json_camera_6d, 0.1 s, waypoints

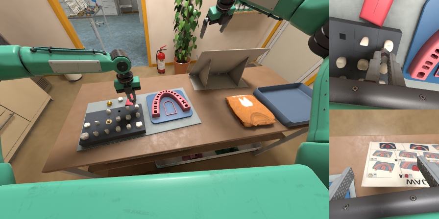R 260 -424 603, 2 23 97, 95 -32 6, 110. L -171 -56 588, 0 62 78, 97 -19 15, 13. Base. Camera 549, 0 -62 -78
{"right": {"position": [0.260, -0.424, 0.603], "rotation": [-0.321, -0.920, 0.224, 0.947, -0.316, 0.059], "gripper": 0.110}, "left": {"position": [-0.171, -0.056, 0.588], "rotation": [-0.242, -0.758, 0.606, 0.970, -0.190, 0.150], "gripper": 0.013}, "base": [0.000, 0.000, 0.000]}

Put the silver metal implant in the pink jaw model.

{"right": {"position": [0.260, -0.424, 0.602], "rotation": [-0.323, -0.919, 0.225, 0.946, -0.318, 0.060], "gripper": 0.110}, "left": {"position": [-0.119, -0.065, 0.598], "rotation": [-0.241, -0.761, 0.602, 0.970, -0.194, 0.144], "gripper": 0.000}, "base": [0.000, 0.000, 0.000]}
